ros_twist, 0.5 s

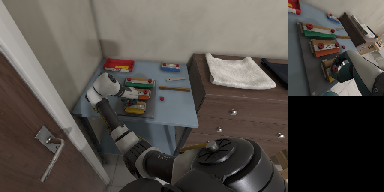R 488 -311 58, 0 0 -100, -9 -100 0, 20, tips 14 28 125, 25 62 126, 6 64 126, -10 43 56, -22 42 51. Base. Head -39 44. Camera 71 -55 611, 53 -45 -72, -63 -77 2

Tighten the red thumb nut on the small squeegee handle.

twist: {linear: {x: -0.001, y: -0.001, z: 0.001}, angular: {x: 0.00, y: -0.01, z: 1.79}}
gripper: {position: 0.037}
thumb: {thumb_x: 0.000, thumb_y: -0.020, thumb_z: -0.001}
index: {index_x: 0.000, index_y: 0.020, index_z: -0.001}
middle: {middle_x: 0.000, middle_y: 0.017, middle_z: -0.001}
ring: {ring_x: 0.000, ring_y: -0.003, ring_z: 0.013}
little: {little_x: -0.001, little_y: -0.002, little_z: 0.009}
cmd_vel: {linear: {x: 0.000, y: 0.000}, angular: {z: 0.000}}
head: {pan: 0.00, tilt: 0.00}
